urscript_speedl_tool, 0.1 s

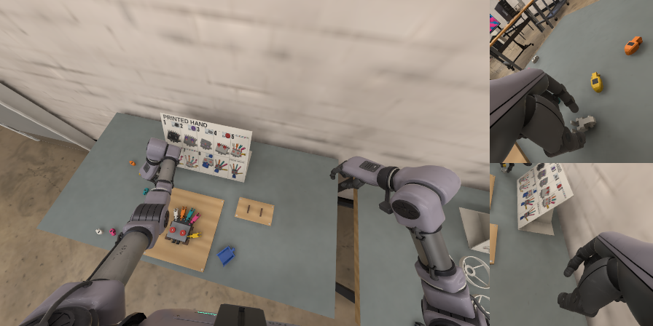R 329 544 167, 0 100 0, -62 0 78, 13, tips 15 27 124, 22 66 125, 5 44 74, -11 40 66, -27 38 59. L -469 814 280, 0 100 0, 78 0 63, 17, tips 15 -24 124, 22 -69 126, 5 -43 75, -11 -40 66, -27 -38 60. Base. Camera 843, 0 92 39, 100 0 0

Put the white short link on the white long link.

speedl(in_tool([0.000, 0.000, 0.000, 0.00, 0.00, 0.00]), a=5) # right
rq_move(219) # right
set_thumb([0.000, 0.000, 0.000]) # right
set_index([0.000, 0.000, 0.000]) # right
set_middle([0.000, 0.000, 0.000]) # right
set_ring([0.000, 0.000, 0.000]) # right
set_little([0.000, 0.000, 0.000]) # right
speedl(in_tool([0.002, 0.001, 0.023, 0.00, 0.00, 0.00]), a=5) # left
rq_move(227) # left
set_thumb([0.000, 0.000, 0.000]) # left
set_index([0.000, 0.000, 0.000]) # left
set_middle([0.000, 0.000, 0.000]) # left
set_ring([0.000, 0.000, 0.000]) # left
set_little([0.000, 0.000, 0.000]) # left
set_base([0.000, 0.000, 0.00])
